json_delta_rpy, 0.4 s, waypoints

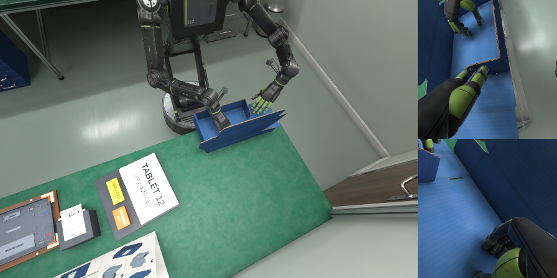R 552 -30 819, -4 -1 -100, 90 44 -4, 32, tips 15 24 125, 21 70 126, 4 71 126, -12 71 122, -28 72 109. L 490 257 875, -12 24 -96, -40 88 27, 30, tips 56 -104 74, 27 -144 96, 4 -153 102, -18 -145 97, -40 -123 85. Base. Camera 918 -349 1740, -32 23 -92, 37 92 10

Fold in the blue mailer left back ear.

{"right": {"position": {"x": -3.3, "y": -2.3, "z": -15.7}, "rotation": {"roll": -1.3, "pitch": 1.6, "yaw": -0.2}, "grip": 0.42, "thumb": {"thumb_x": 0.2, "thumb_y": 0.2, "thumb_z": -0.6}, "index": {"index_x": 0.9, "index_y": 14.7, "index_z": 1.3}, "middle": {"middle_x": 0.0, "middle_y": 1.5, "middle_z": 1.0}, "ring": {"ring_x": 0.0, "ring_y": 0.2, "ring_z": 0.0}, "little": {"little_x": -0.1, "little_y": 0.1, "little_z": 0.0}}, "left": {"position": {"x": 40.5, "y": 61.4, "z": -1.1}, "rotation": {"roll": 2.7, "pitch": 0.9, "yaw": 17.1}, "thumb": {"thumb_x": 0.0, "thumb_y": -0.4, "thumb_z": -0.4}, "index": {"index_x": -0.1, "index_y": -0.1, "index_z": 0.7}, "middle": {"middle_x": 0.0, "middle_y": 0.0, "middle_z": 0.1}, "ring": {"ring_x": 0.1, "ring_y": 0.7, "ring_z": 0.3}, "little": {"little_x": -0.1, "little_y": 0.0, "little_z": 0.0}}, "base": {"forward": -0.1, "left": 0.0, "turn_left": 0.0}}
